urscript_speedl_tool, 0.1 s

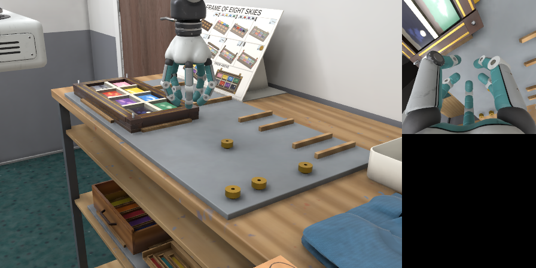R -30 276 962, -1 100 1, 63 2 -78, 48, tips 0 -38 147, 27 -8 147, 17 23 147, -17 24 147, -26 -9 147. Base. Camera 369, 0 36 93, 100 0 0

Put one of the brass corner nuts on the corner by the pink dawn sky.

speedl(in_tool([-0.012, 0.284, 0.039, 0.00, -0.01, 0.17]), a=5)
rq_move(194)
set_thumb([0.000, 0.033, 0.000])
set_index([0.000, 0.000, 0.000])
set_middle([0.000, 0.000, 0.000])
set_ring([0.000, 0.000, 0.000])
set_little([0.000, 0.000, 0.000])
set_base([0.000, 0.000, 0.00])
